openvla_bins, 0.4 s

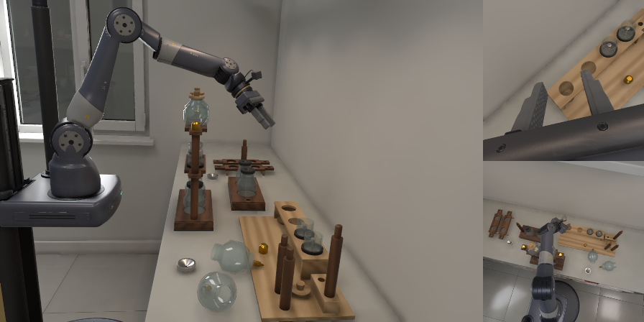R 88 -121 1197, 62 78 -7, -39 23 -89, 44. Base. Camera 1399, 5 -96 -28

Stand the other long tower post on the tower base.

145 169 63 126 146 130 101 128 128 128
